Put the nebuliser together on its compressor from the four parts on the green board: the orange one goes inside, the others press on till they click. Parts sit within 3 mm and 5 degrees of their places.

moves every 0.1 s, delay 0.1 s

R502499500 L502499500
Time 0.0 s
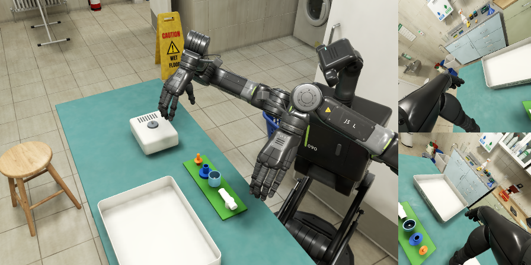C539 R484669492500600500435500424096t515488623i521606624m504606625r487607622l472604602e505674566 L541661404500600500565500576096t515512623i521394624m504394625r487393622l472396602e626641393

B500498495
B499494483
B498487467
B498481452
R499499504 B497477440
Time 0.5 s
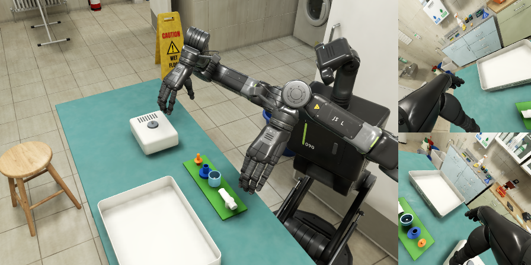C539 R482669503500600501430500429096t515488623i521606624m504606625r487607622l472604602e506675574 L533661411500600501570500572096t515512623i521394624m504394625r487393622l472396602e619641395

B496475433
B496473430
B496474432
B497477439
B497481449
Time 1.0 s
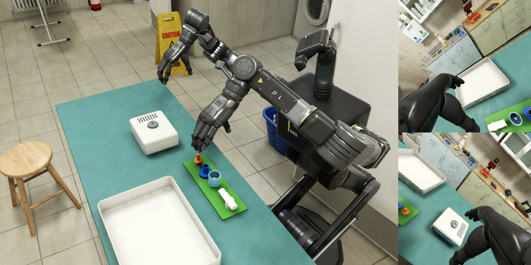C539 R479669555500600500413500450096t515488623i521606624m504606625r487607622l472604602e523675617 L504661453500600500587500550096t515512623i521394624m504394625r487393622l472396602e580641414

B498487464
B499493480
hold
hold
hold
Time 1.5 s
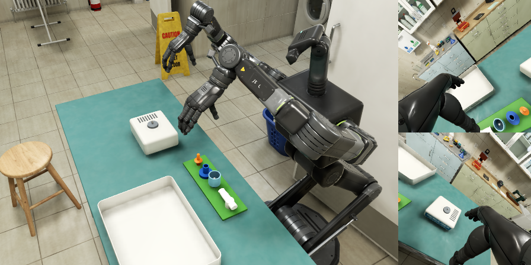C539 R481669567500600500410500456096t515488623i521606624m504606625r487607622l472604602e529674627 L499661463500600500590500544096t515512623i521394624m504394625r487393622l472396602e572641419

hold
hold
hold
hold
hold
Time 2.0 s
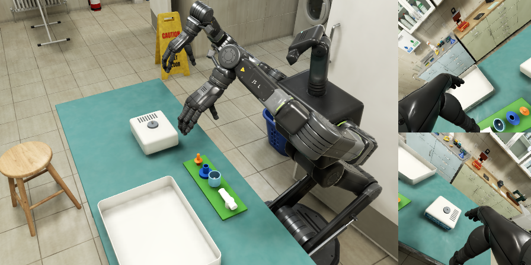C539 R481669567500600500410500456096t515488623i521606624m504606625r487607622l472604602e529675627 L498661463500600500590500544096t515512623i521394624m504394625r487393622l472396602e572641420

hold
hold
hold
hold
Ri501500500r500492501l500499501
Ri502500500m501500500r500462496l502480507
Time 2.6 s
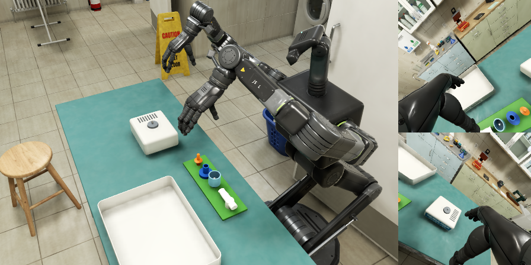C539 R481669567500600500410500456096t515488623i521606624m504606625r487607622l472604602e529675627 L498661463500600500590500544096t515512623i521394624m504394625r487393622l472396602e572641420

Rm502500500r502437471l505448499
Ri502500500m502500500r502445450l507437472
Rr502472451l505457452
Rr501495472
Rl500500481
